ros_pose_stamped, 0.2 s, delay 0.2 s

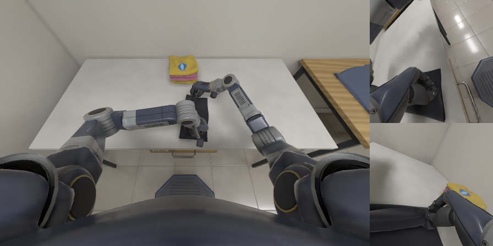R 607 -49 844, 0 36 -93, 56 77 30, 0, tips 19 45 124, 23 52 126, 7 44 123, -13 47 122, -28 49 109. L 359 -49 846, 0 30 -96, -36 89 28, 0, tips 15 -43 124, 20 -53 124, 5 -52 127, -13 -48 122, -27 -49 109. Base. Head 0 60. Camera 101 0 1415, 50 0 -87, 0 -100 0
right_pose: {position: {x: 0.6067, y: -0.0494, z: 0.8437}, orientation: {x: -0.290, y: -0.939, z: -0.175, w: 0.055}}
right_gripper: {position: 0.0000}
right_thumb: {thumb_x: 0.0191, thumb_y: 0.0448, thumb_z: 0.1239}
right_index: {index_x: 0.0226, index_y: 0.0523, index_z: 0.1263}
right_middle: {middle_x: 0.0066, middle_y: 0.0439, middle_z: 0.1231}
right_ring: {ring_x: -0.0127, ring_y: 0.0471, ring_z: 0.1215}
right_little: {little_x: -0.0280, little_y: 0.0493, little_z: 0.1095}
left_pose: {position: {x: 0.3589, y: -0.0492, z: 0.8459}, orientation: {x: -0.181, y: 0.972, z: 0.147, w: 0.026}}
left_gripper: {position: 0.0000}
left_thumb: {thumb_x: 0.0148, thumb_y: -0.0426, thumb_z: 0.1241}
left_index: {index_x: 0.0205, index_y: -0.0530, index_z: 0.1244}
left_middle: {middle_x: 0.0049, middle_y: -0.0516, middle_z: 0.1266}
left_ring: {ring_x: -0.0131, ring_y: -0.0477, ring_z: 0.1217}
left_little: {little_x: -0.0271, little_y: -0.0487, little_z: 0.1095}
base: {forward: 0.0000, left: 0.0000, turn_left: 0.000}
head: {pan: -0.002, tilt: 1.048}

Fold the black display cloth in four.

right_pose: {position: {x: 0.6058, y: -0.0699, z: 0.8243}, orientation: {x: -0.291, y: -0.938, z: -0.181, w: 0.056}}
right_thumb: {thumb_x: 0.0195, thumb_y: 0.0768, thumb_z: 0.1060}
right_index: {index_x: 0.0182, index_y: 0.0280, index_z: 0.1146}
right_middle: {middle_x: 0.0054, middle_y: 0.0385, middle_z: 0.1198}
right_ring: {ring_x: -0.0126, ring_y: 0.0478, ring_z: 0.1216}
right_little: {little_x: -0.0275, little_y: 0.0502, little_z: 0.1094}
left_pose: {position: {x: 0.3550, y: -0.0727, z: 0.8224}, orientation: {x: -0.185, y: 0.971, z: 0.152, w: 0.026}}
left_thumb: {thumb_x: 0.0195, thumb_y: -0.0767, thumb_z: 0.1049}
left_index: {index_x: 0.0198, index_y: -0.0369, index_z: 0.1168}
left_middle: {middle_x: 0.0049, middle_y: -0.0386, middle_z: 0.1192}
left_ring: {ring_x: -0.0129, ring_y: -0.0475, ring_z: 0.1212}
left_little: {little_x: -0.0275, little_y: -0.0496, little_z: 0.1095}
head: {pan: 0.000, tilt: 1.046}
